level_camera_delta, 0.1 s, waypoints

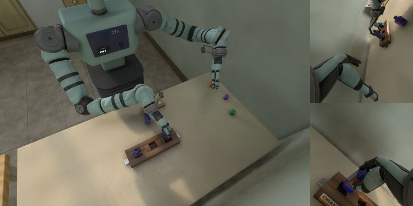R 59 616 251, 29 91 -29, 43 -40 -81, 28, tips 12 18 104, 20 58 105, 6 58 105. L 298 523 475, 21 92 -33, 33 26 91, 81, tips 13 10 103, 18 -89 104, 3 -90 105. Base. Camera 724, 1 83 55, 100 -1 0

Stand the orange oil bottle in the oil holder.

R505510498500505499486t503519495i499491497m499491497 L498499499500501500500t500500500i500500500m500500500 B501499500
